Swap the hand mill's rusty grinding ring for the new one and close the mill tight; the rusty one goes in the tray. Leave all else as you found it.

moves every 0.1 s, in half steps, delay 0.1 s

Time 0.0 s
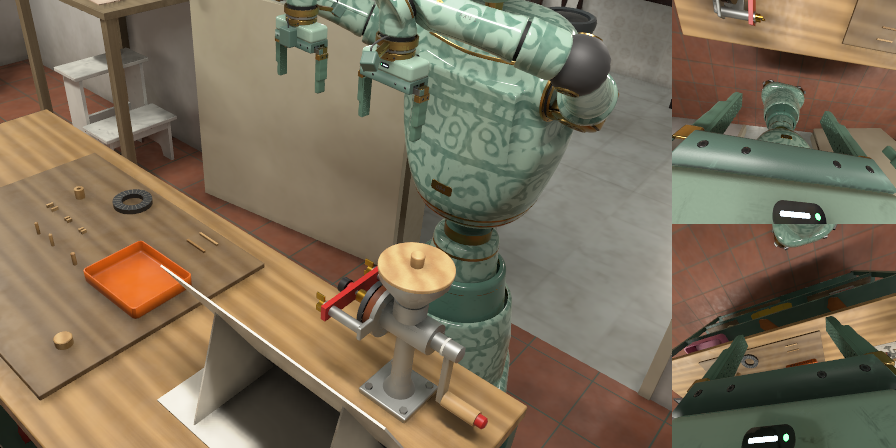C535 R487636576500600500569500427110e471602643 L529625506500600499431501573110e597587488

hold
L506500492
L512500478e511512486
R502498501 L522498456e521516479
L531498435e534516475
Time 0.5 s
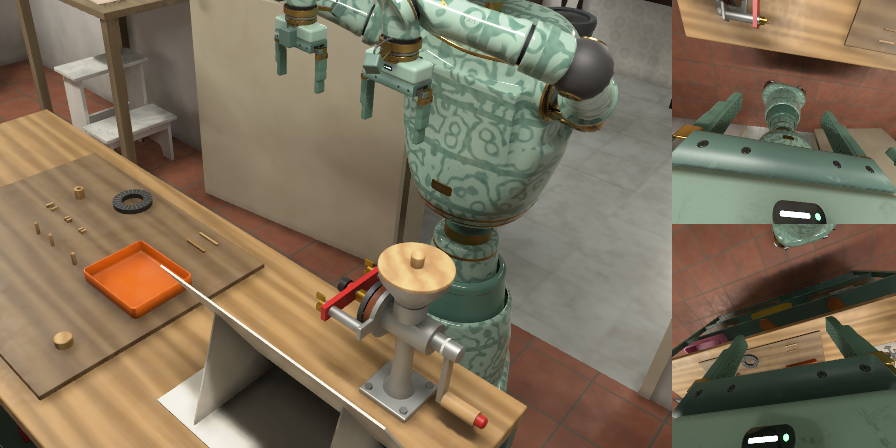C535 R487636577500600500569500427110e471602643 L531625502500600499431501573110e598588487

L536500423e538518474
L539500420
L540500417
L540498417
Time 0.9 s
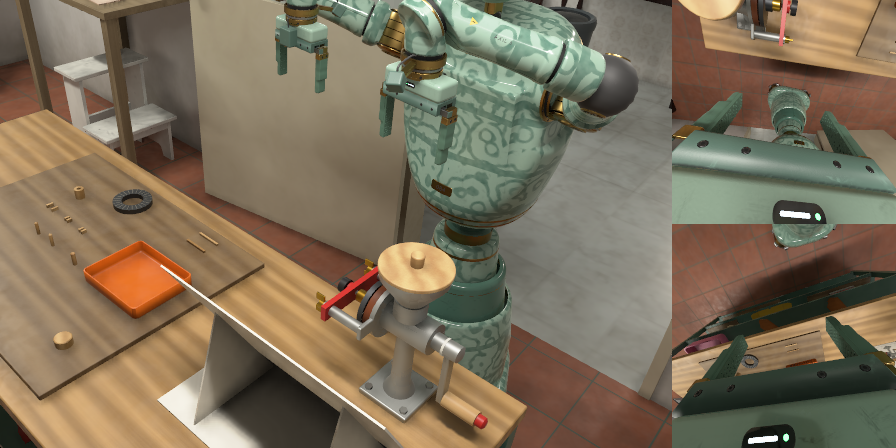C535 R487636577500600500569500427110e472602644 L539625485500600500431500573110e606592481

L539498420
L538500422
L530500437
L521498458
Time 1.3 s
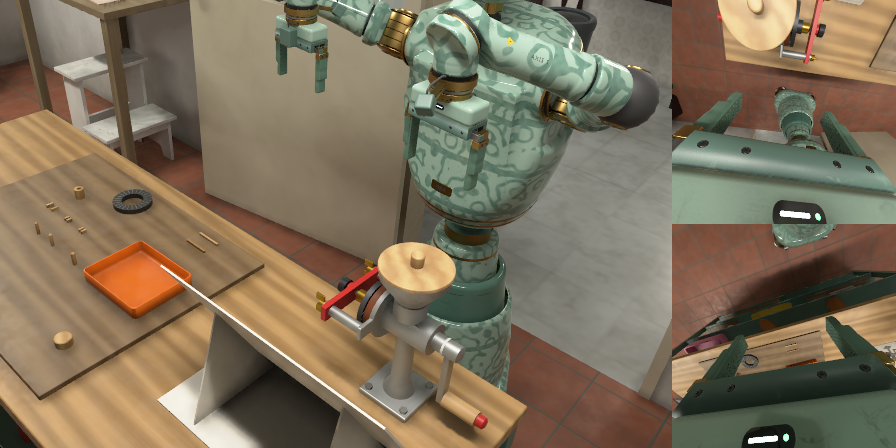C535 R487636577500600500569500427110e472602644 L547625467500600500431500573110e613595478

L512498478
hold
hold
hold
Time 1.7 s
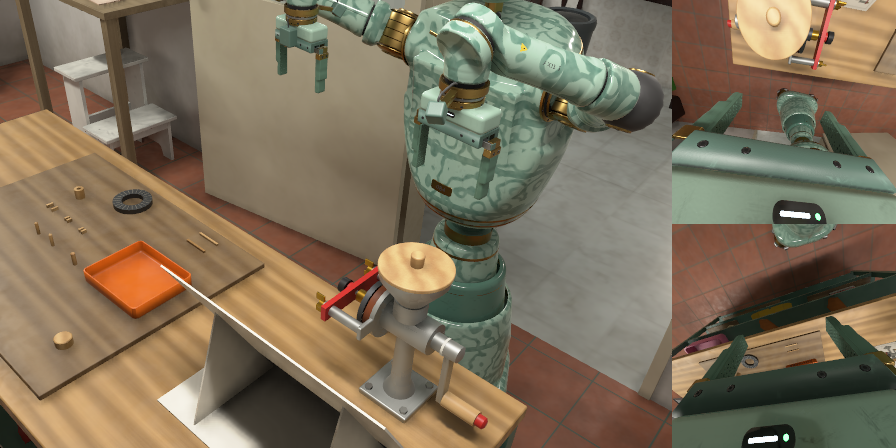C535 R487636577500600500569500427110e472602644 L549625463500600500431500573110e615596477

hold
hold
L501498502
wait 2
R502500499
R503502497499502498500
R505510490498504494500
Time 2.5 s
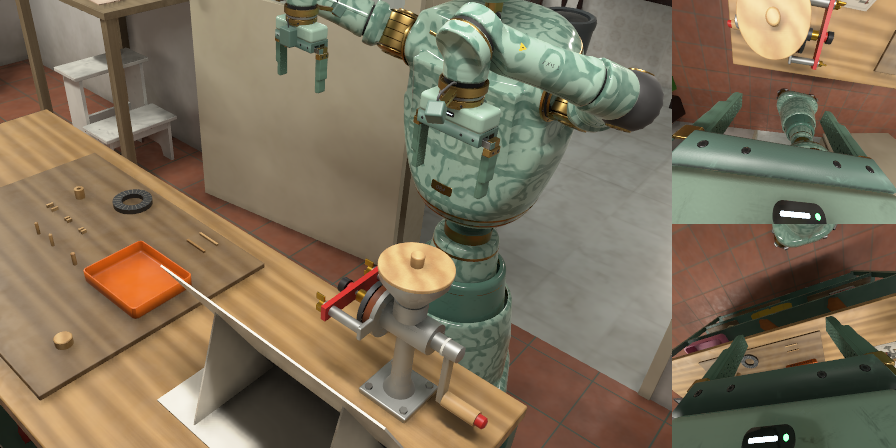C535 R487636576500600500569500427110e472602643 L549625463500600499431500573110e615596477

R510520478495506491500
R518528468493512483500
R526536459491516478500e489534482
R533544451490522472500e488542481
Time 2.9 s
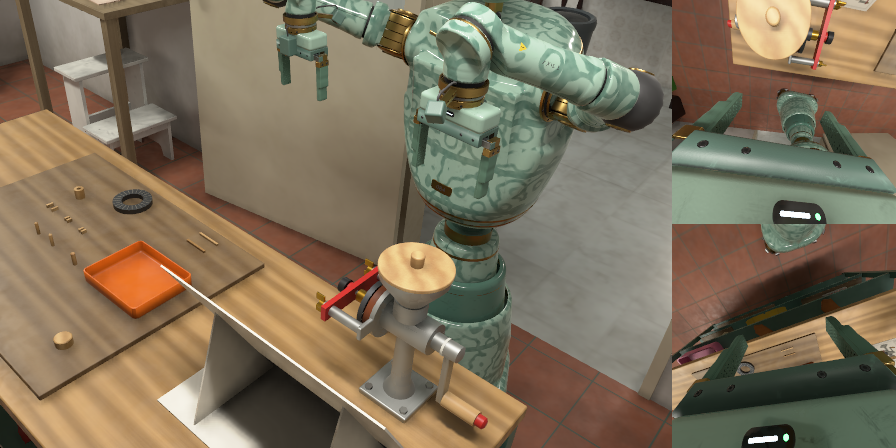C535 R490641572508600497564493424110e470606641 L549625463500600499431500573110e615596477

R542548444489528464500e487556479
R550548437491534455500e488566474
R557546433492540446500e491576478
R563544431497548438500e494586481
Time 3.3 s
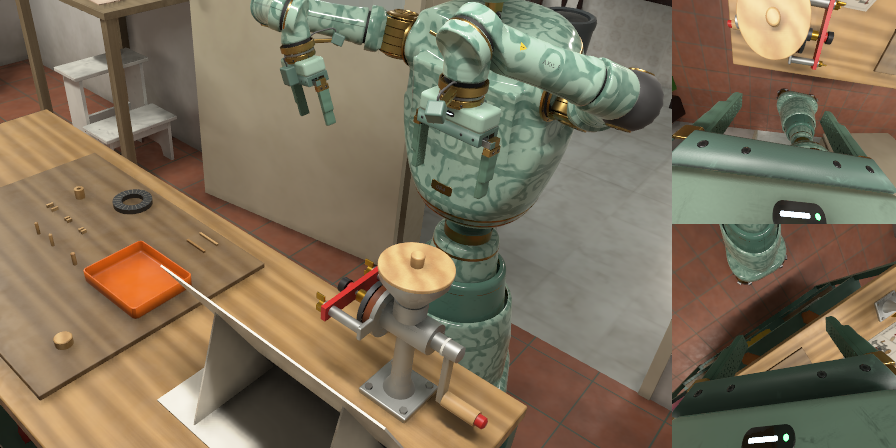C535 R498651559533594486542473414110e467617635 L549625463500600499431500573110e615595477

R563536430503554430500
R556528429507558425500
R549522432512560421500
R533516436519560417500
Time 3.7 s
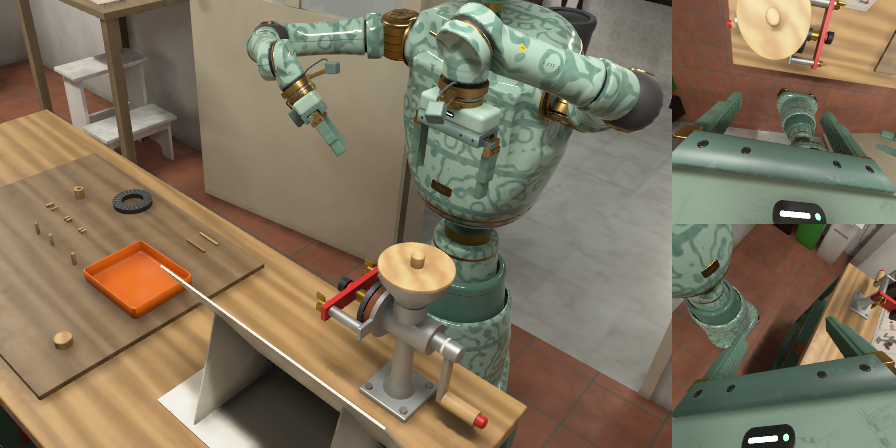C535 R510659546562573471497465406110e467637631 L549625463500600499431500573110e615596477

R517514439523560416500
R500518444526558417500
R488520451528552419500e534586517
R477524459527548423500
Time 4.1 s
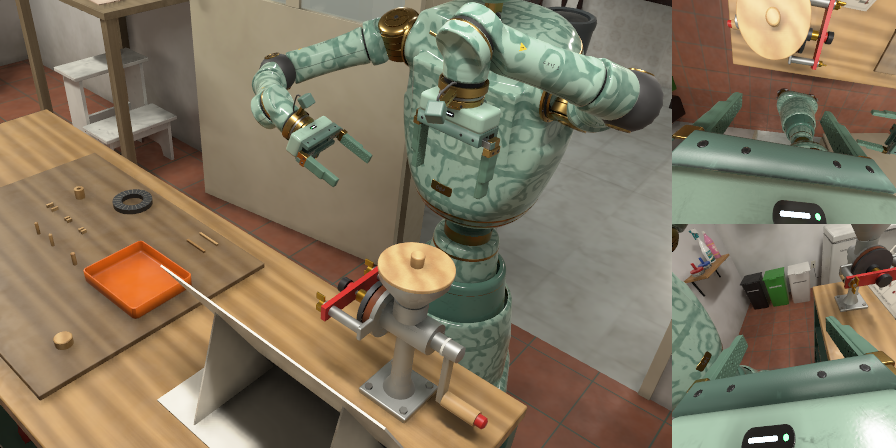C535 R516663531577535446443500418110e472656633 L549625463500600499431500573110e615596477

R470528467525544430500
R469530478522536441500
R471528486519528451500
R478524490515522464500
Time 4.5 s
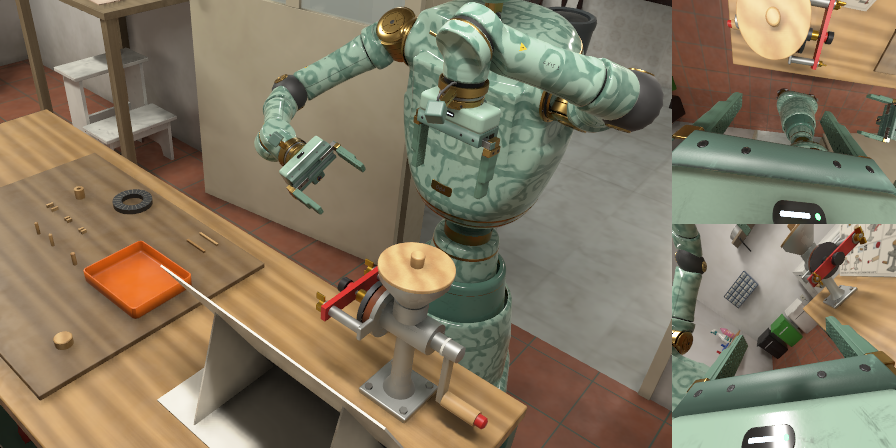C535 R510669523564506423434555449110e479670636 L549625463500600499431500573110e615596477

R486516494508514477500
R493508498503508489500e514516504
hold
hold
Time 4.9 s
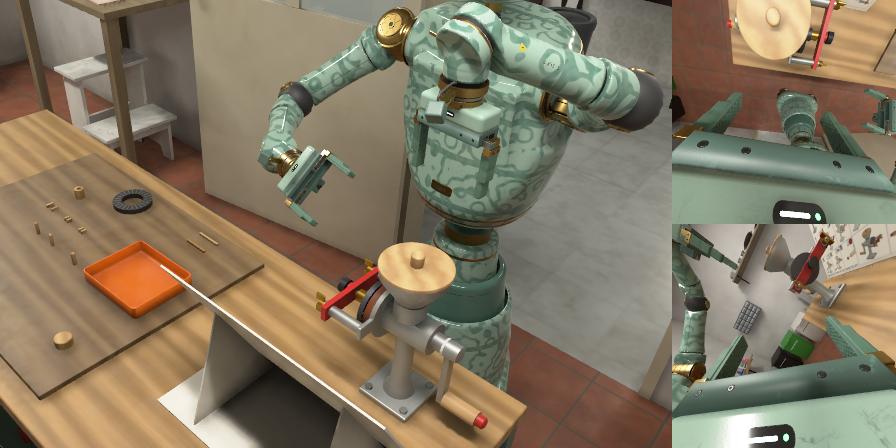C535 R506673521555500417441571461110e482675638 L549625463500600499431500573110e615596477

hold
hold
B502499503
B506498507
B510498512
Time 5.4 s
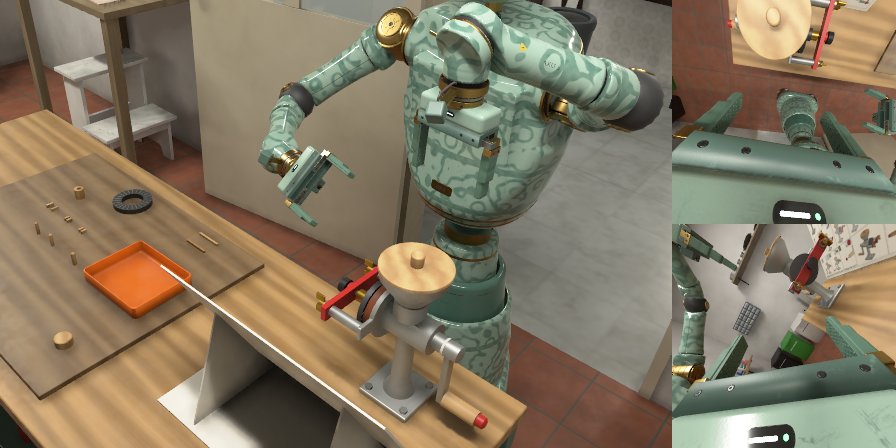C535 R506673521555500417441571461110e482675638 L549625463500600499431500572110e615596477

B513497516
B516495520
B519495524
B521495526
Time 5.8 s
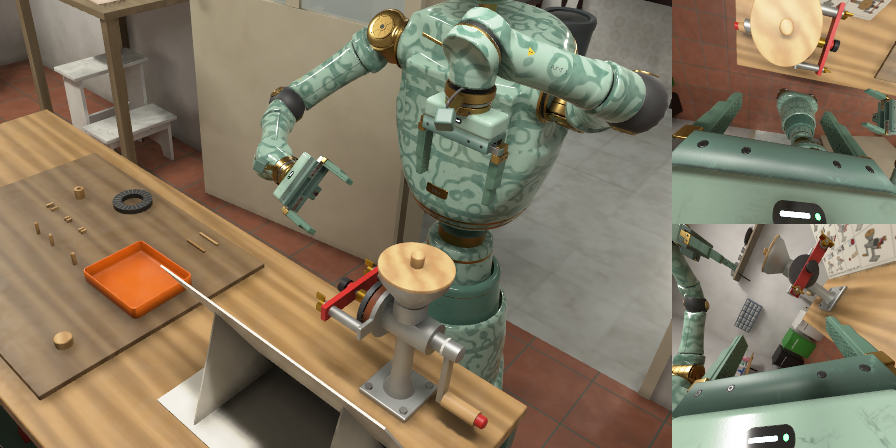C535 R505673513559500419443571458110e475675630 L551625457500600499428500569110e616596475

B523494528
B524493529
B524494529
B523494528
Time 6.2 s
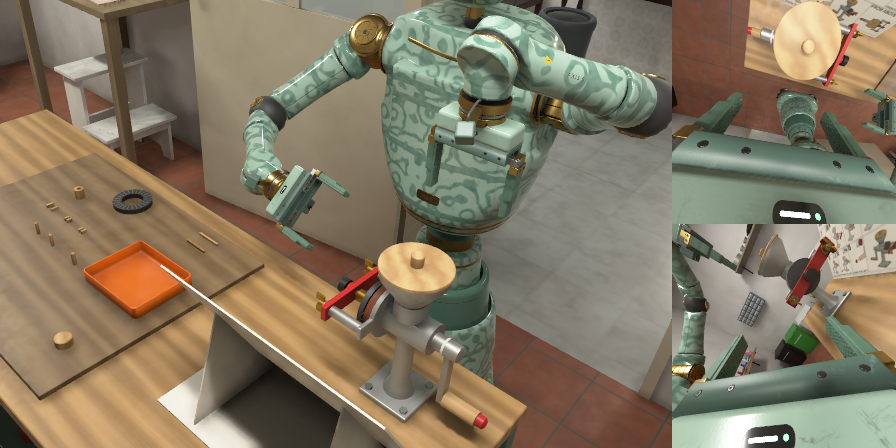C535 R504673500566500425447571453110e465675614 L555625449500600499422500562110e618596472

B521494527
B519495524
B517496521
B514496517
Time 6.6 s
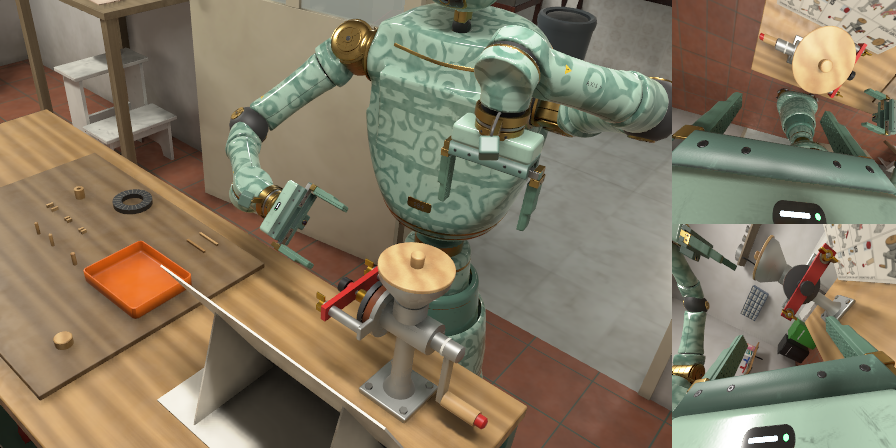C535 R504673488572500430451571449110e455675598 L559625441500600500417500556110e620596469

B510497513
B506498508
hold
hold
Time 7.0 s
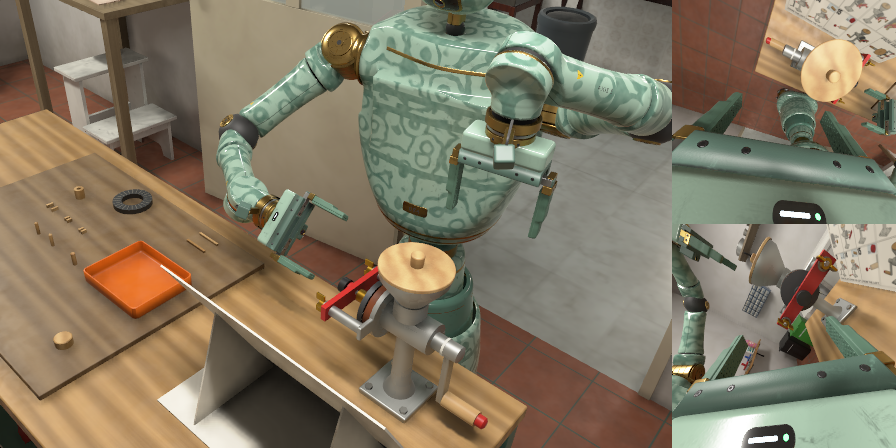C535 R504673482575500434453571447110e451675589 L561625437500600500415500552110e621596468

hold
hold
hold
Re504506501
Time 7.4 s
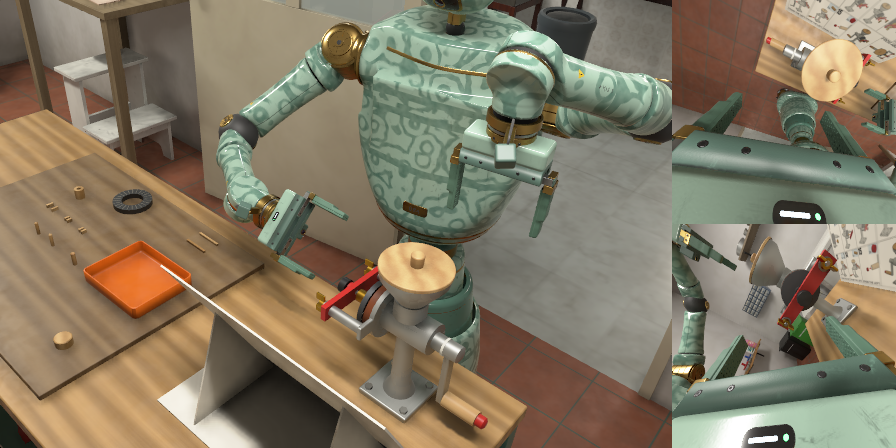C535 R505673482575500434453571447110e451675589 L561625437500600499415500552110e621596468

Re515518502
Re523528501
Re525530501
hold
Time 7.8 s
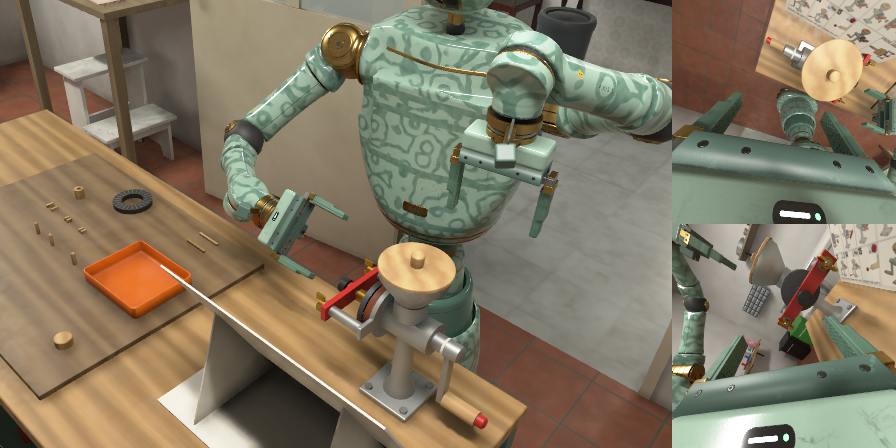C535 R505673482575500434453571447110e454678590 L561625437500600499415500552110e621595468

Re508510500
hold
hold
hold
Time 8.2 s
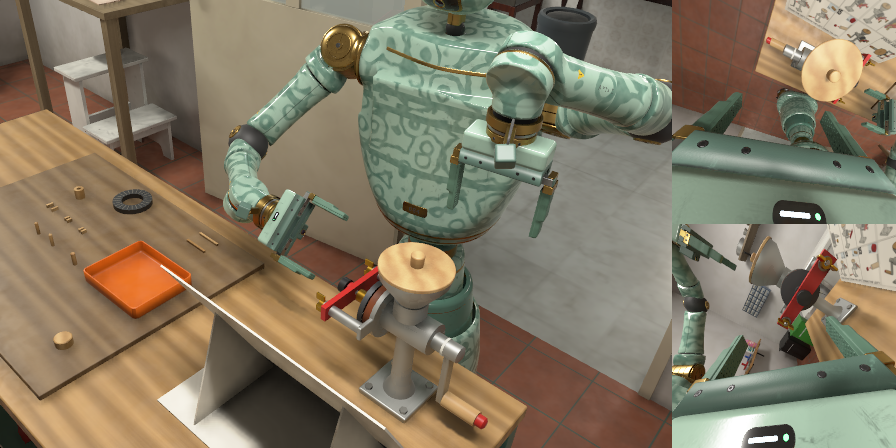C535 R505673482575500434453571447110e457681590 L561625437500600500415500552110e621596468

R518496503500500500460
R540496507500500500460
R567494509500500500460
R584492511501500502481
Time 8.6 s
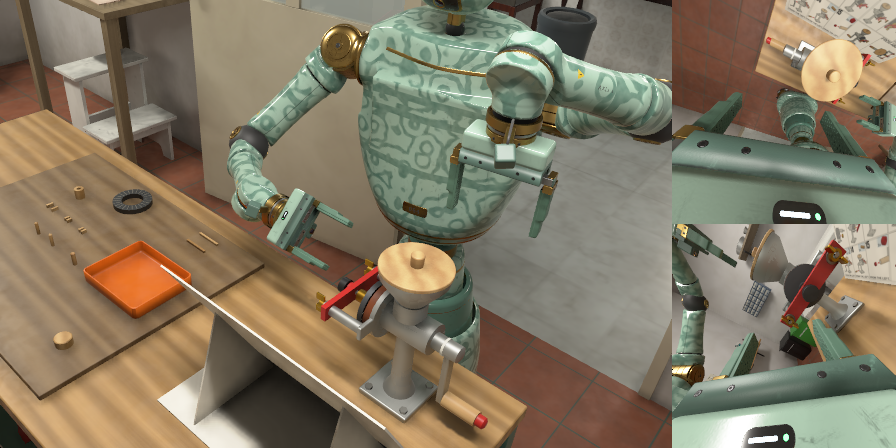C535 R509673482575500434453571447077e457682590 L561625437500600499415500552110e621596468

R579492506
R562494498
R547498490
R529500485
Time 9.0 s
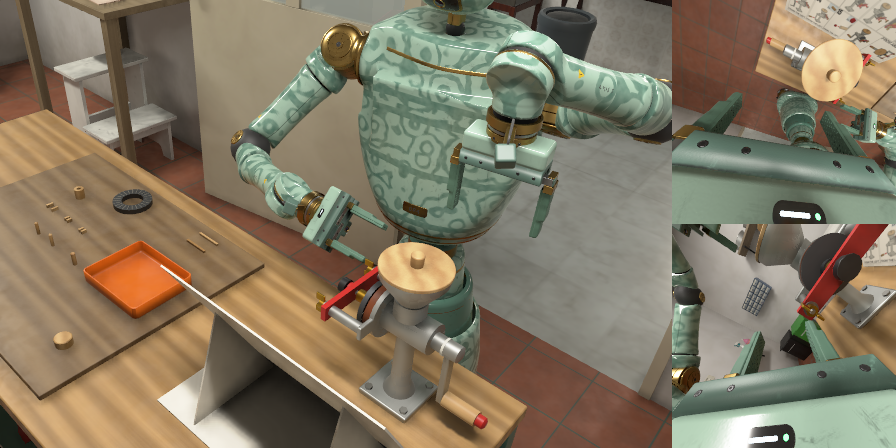C535 R527671483575501433453571447058e458682586 L561625437500600499415500552110e621596468

R514510490
R501516496
R494514495507500494500
R491508490514500485500
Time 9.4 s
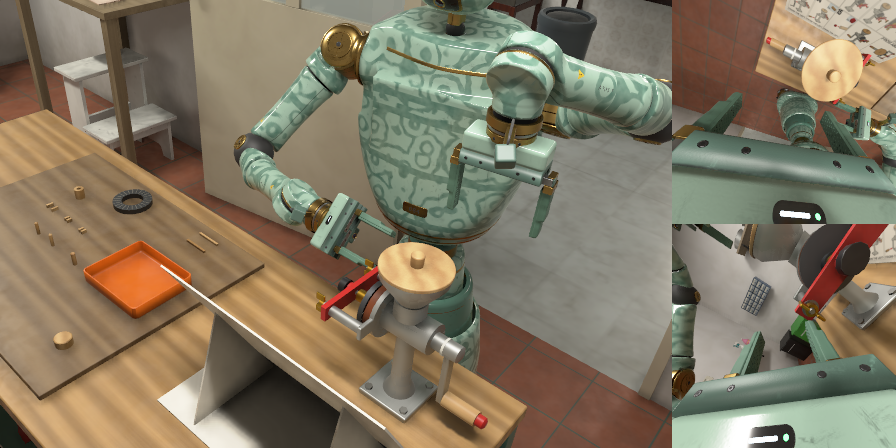C535 R529674481575501433452571447058e461683583 L561625437500600499415500552110e621596468

R488504487518500484500
R487502485518500484500
R485498484516500485500
R479496477516500485500
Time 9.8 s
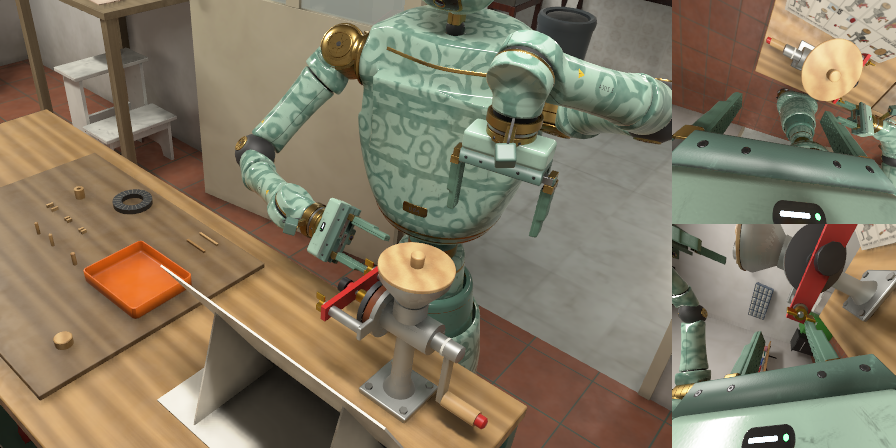C535 R527674478575500434463583458057e461683582 L561624437500600499415500552110e621596468

R475490470518502484500
R475480470519502486500
R479470477517500487500
R485464486516500485500
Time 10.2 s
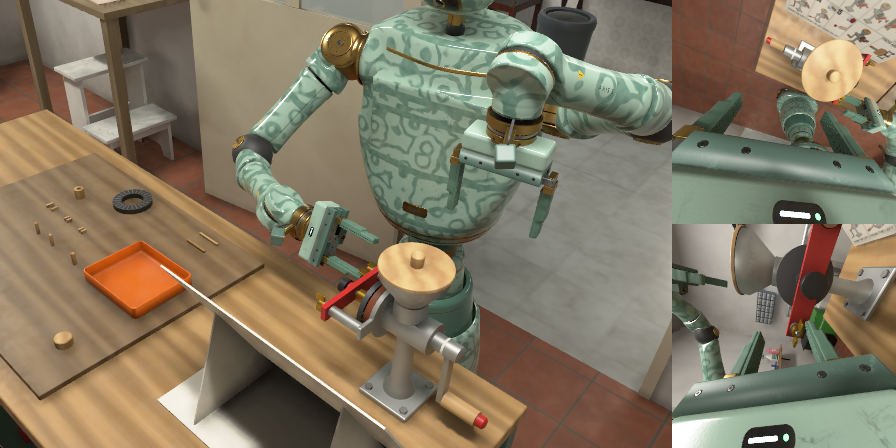C535 R522672472575501434473592470058e460681578 L561625437500600500415500552110e621596468

R498464499518502484500
R510468514516502485500
R522482527516500485500
R527500534516500485500
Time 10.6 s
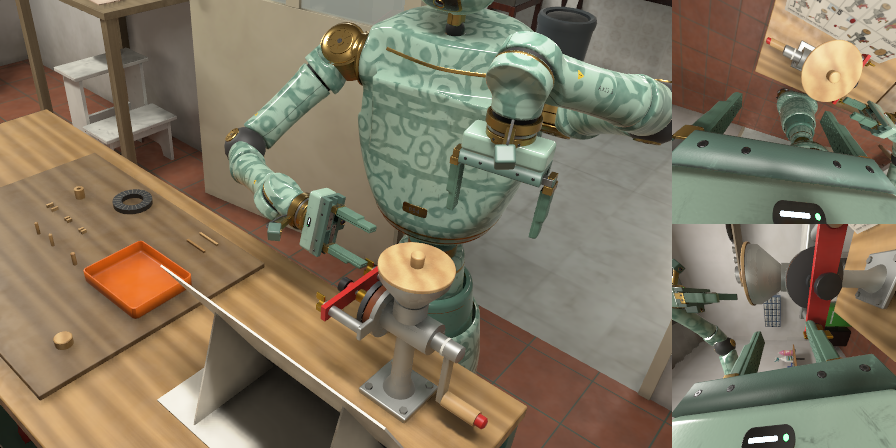C535 R522665473575501433484597484058e457676576 L561625437500600500415500552110e621596468

R523518529518498482500
R513532515518498484500
R496534495515500487500
R484534480512500490500
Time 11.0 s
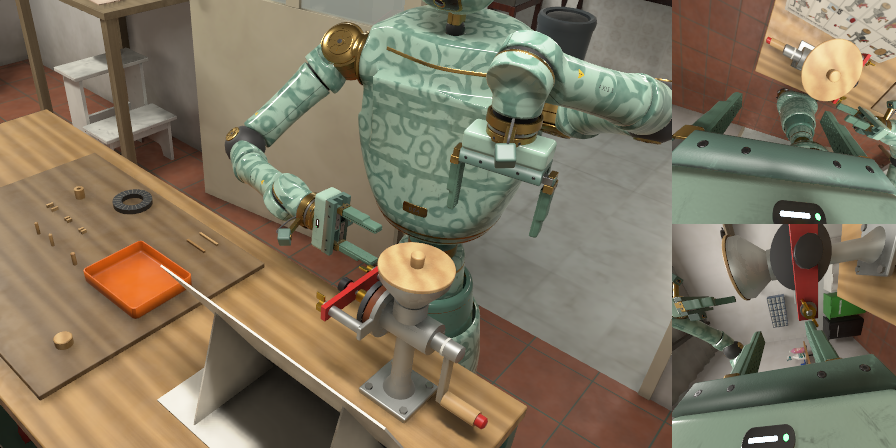C535 R525668477575500433495600495057e456677579 L561625437500600499415500552110e621596468

R472520469
R467500464502500499500
R470480469
R485466484
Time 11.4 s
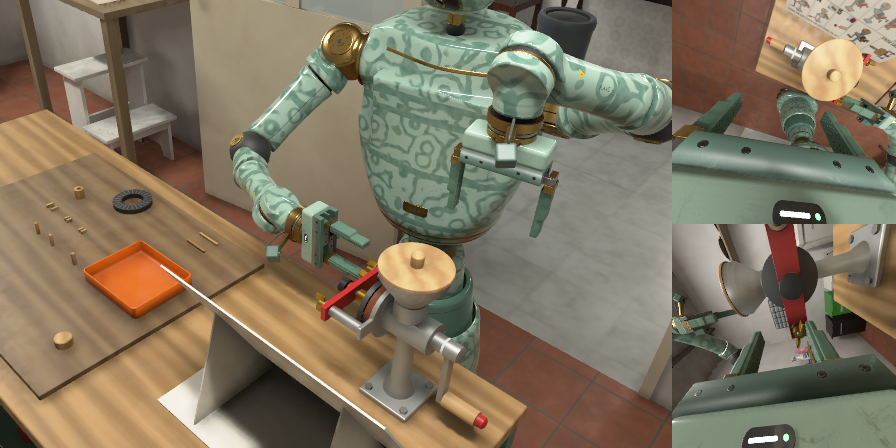C535 R519672470575500434500600500058e459679576 L561625437500600499415500552110e621596468

R501464504
R516464520
R529482533
R532500537
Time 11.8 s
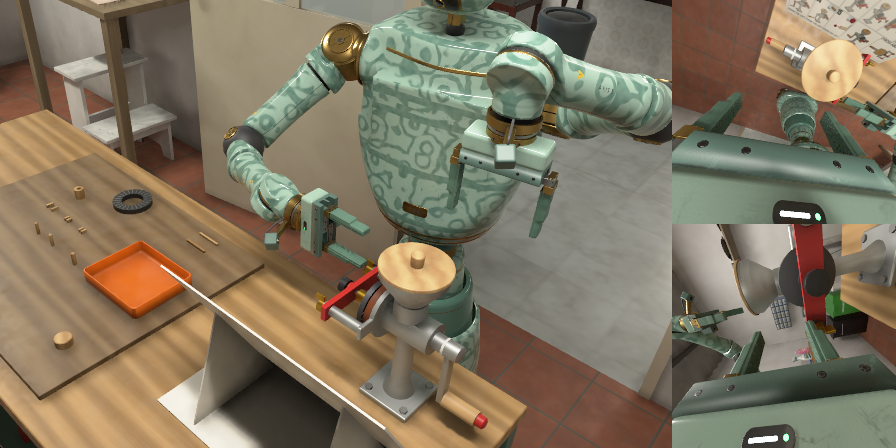C535 R520665472574501433499600500058e456675575 L561625437500600500415500552110e621596468

R526518532
R516532518
R500536500
R485534484
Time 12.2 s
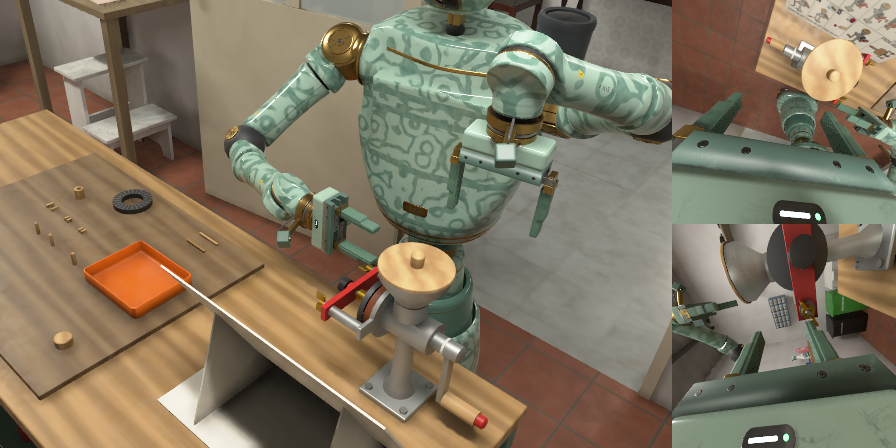C535 R525669477574500433499600500058e456677579 L561625437500600499415500552110e621596468

R473520471
R468500463
R472480469
R482466482
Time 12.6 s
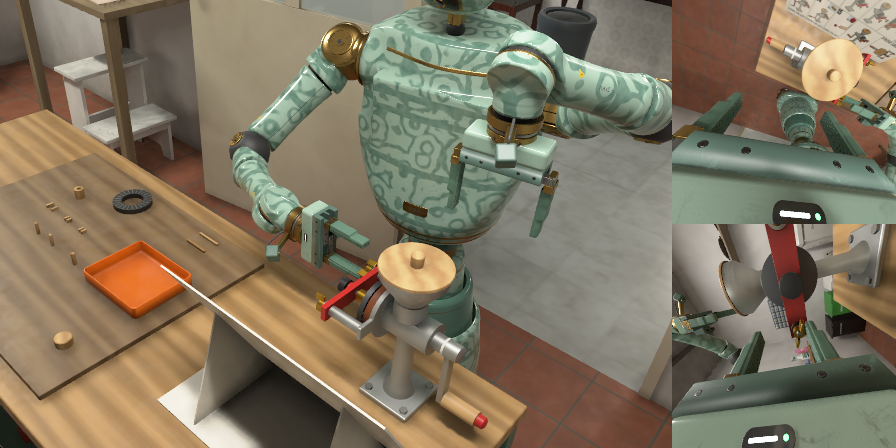C535 R519672471575500434500600500058e459679577 L561625437500600499415500552110e621596468

R501464504
R516464520
R526480532
R532500537
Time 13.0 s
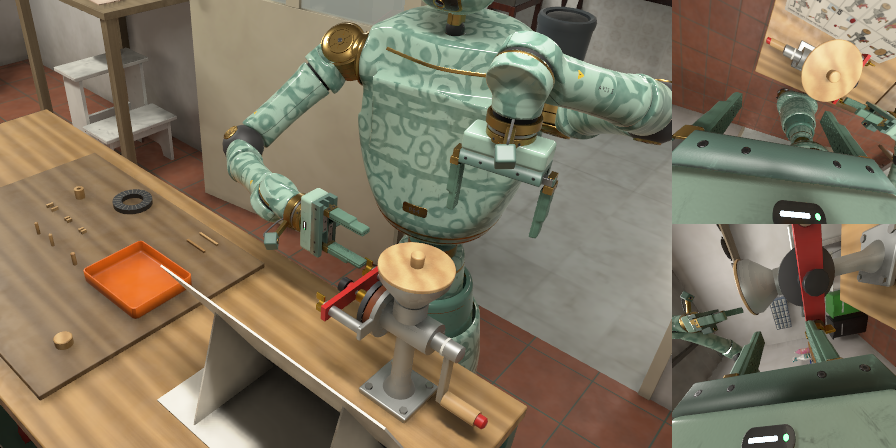C535 R520665472574501433499600500058e456675575 L561625437500600500415500552110e621596468

R528520531
R516532518
R498534499
R485532484
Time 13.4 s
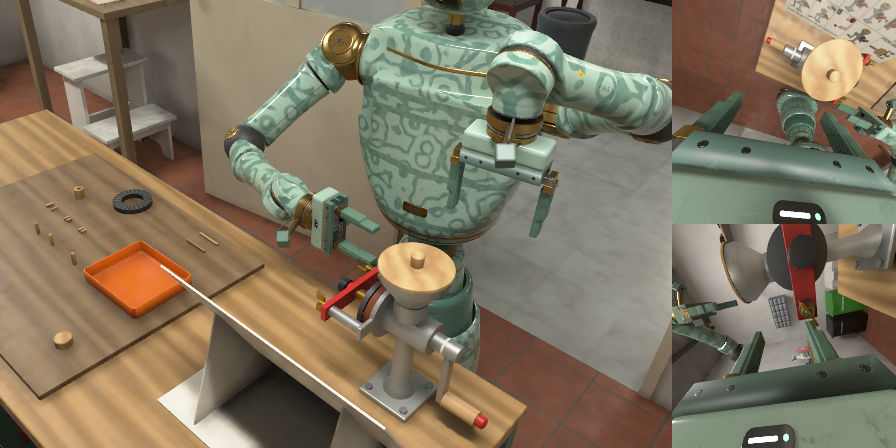C535 R524669477574500433499600500058e456677579 L561625437500600499415500552110e621596468

R473520471
R467502464
R470482469
R482466482
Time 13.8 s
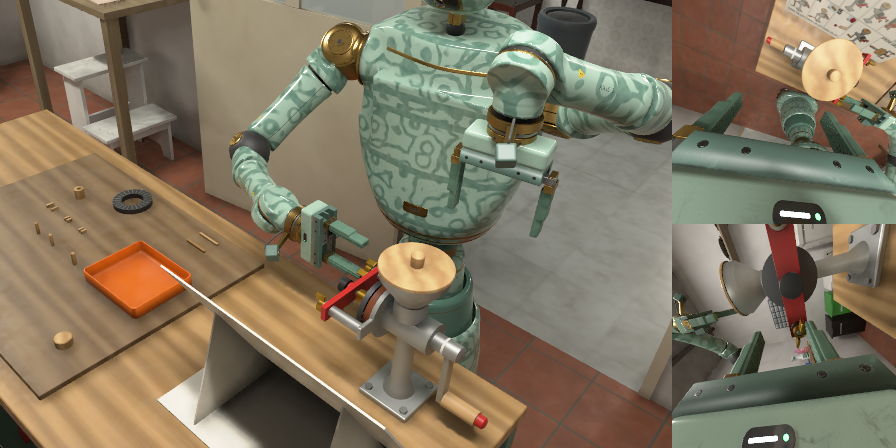C535 R519672471575500434500600500058e459679577 L561625437500600499415500552110e621596468

R503462503
R516464520
R527482534
R532500537
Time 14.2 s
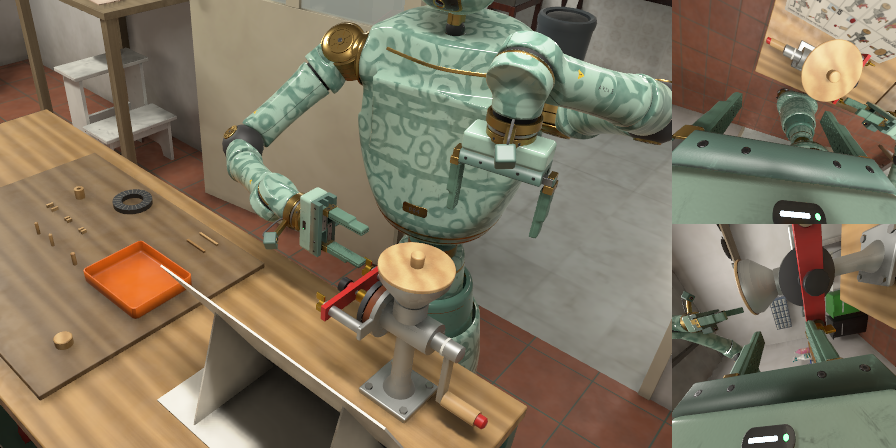C535 R520665472574501433499600500058e456675576 L561625437500600500415500552110e621596468

R528520531
R516532518
R498536499
R485534484
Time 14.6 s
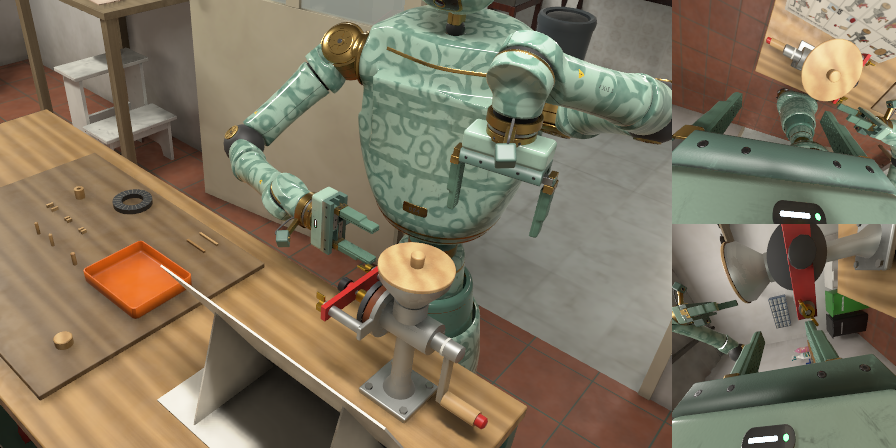C535 R524669477574500433499600499057e456676580 L561625437500600499415500552110e621596468

R478522473
R475506470
R479492477
R483488484
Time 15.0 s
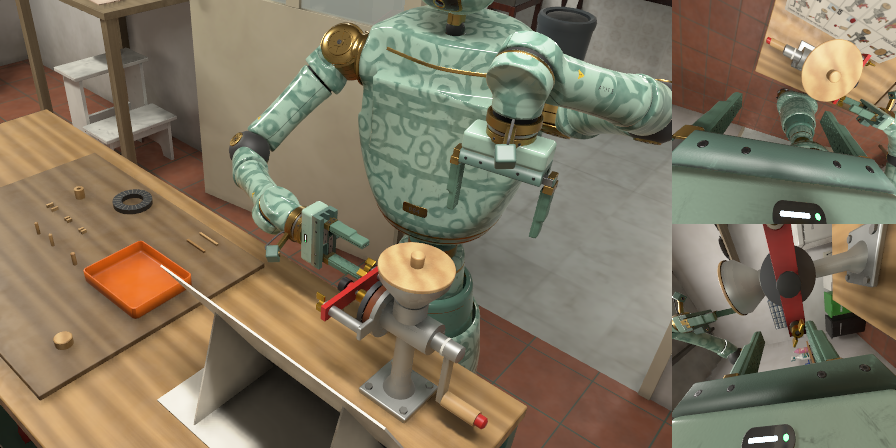C535 R519673472575500434500600500058e459679577 L561625437500600500415500552110e621596468

R491488490
R498494494
R513512502
R526528511
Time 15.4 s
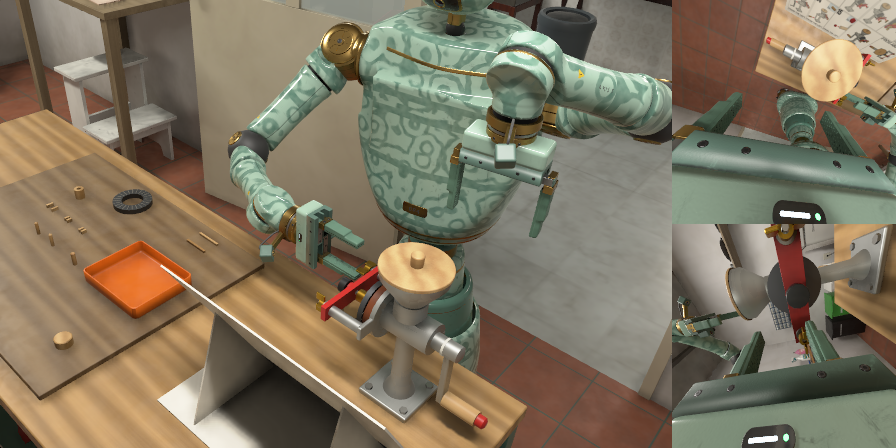C535 R518671469575500434499600500058e459678575 L561625437500600499415500552110e621596468

R527530513
R519522509
R510512505
hold
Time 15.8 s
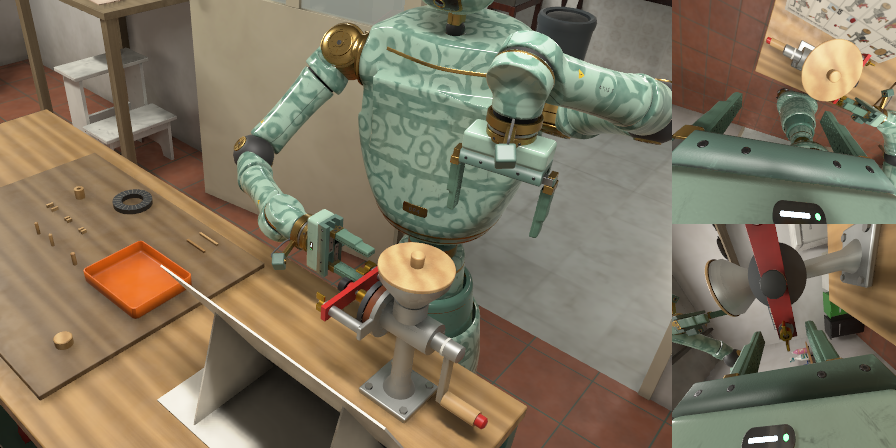C535 R523677472575500433499600500058e461681577 L561625437500600500415500552110e621596468

hold
R501500502500500500460
R500500500500500500460
R500498500500500500460
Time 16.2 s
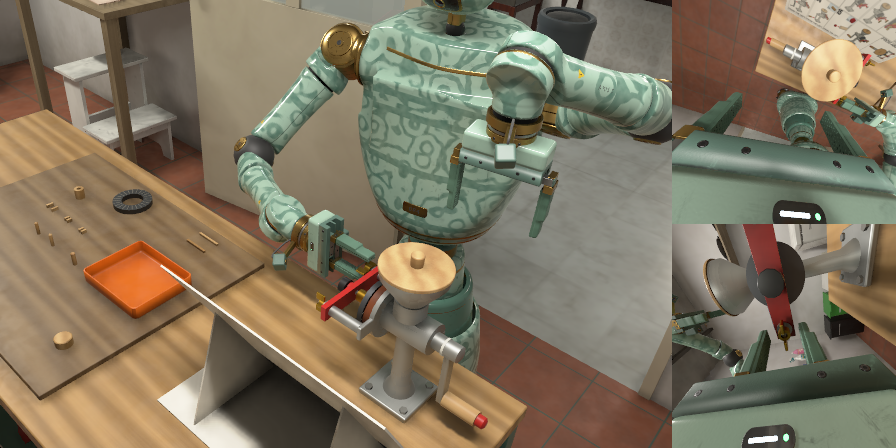C535 R523677472575500433499600500025e461682577 L561625437500600499415500552110e621596468

hold
R499498502
R487500514
R472502525502500501500
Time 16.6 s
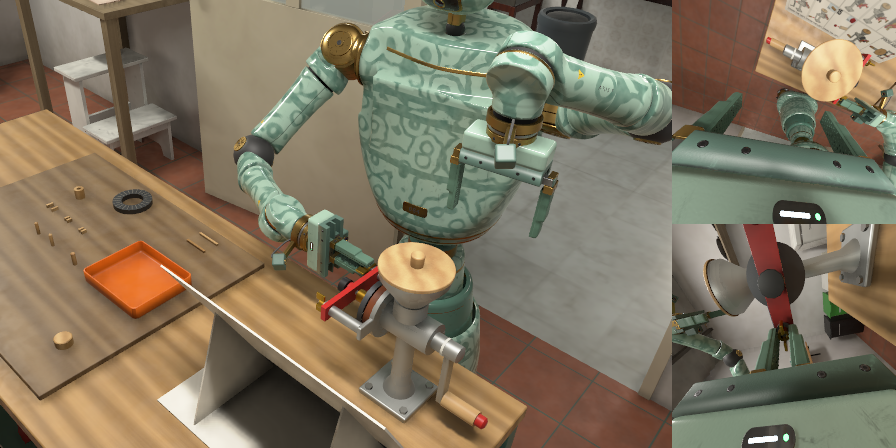C535 R523677472575500433499600500015e461681577 L561625437500600500415500552110e621596468

R460510533509500510500
R454518534516498520500
R455524532522498525500
R455526530522498527500e453440518
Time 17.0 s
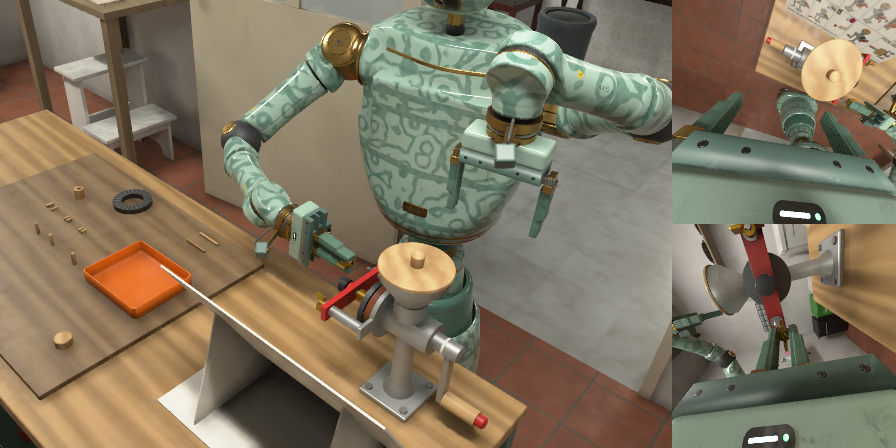C535 R513680479574514434489599509015e454676583 L561625437500600499415500552110e621596468

R455526530522500527500e461444516
R455526530525500528500
R455528530525500528500
R453528531525500528500
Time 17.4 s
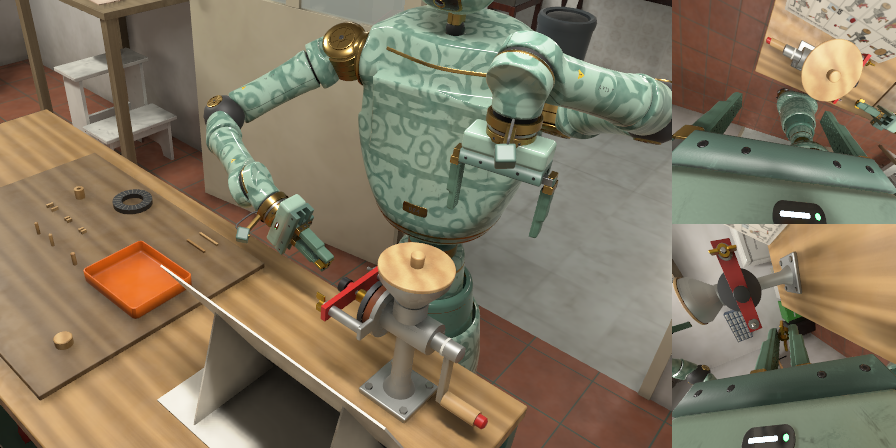C535 R503686486568541439469591527015e444663587 L561625437500600499415500552110e621596468

R453526531525498528500
R453524532524498526500
R453524532522500527500
R451524533523500529500
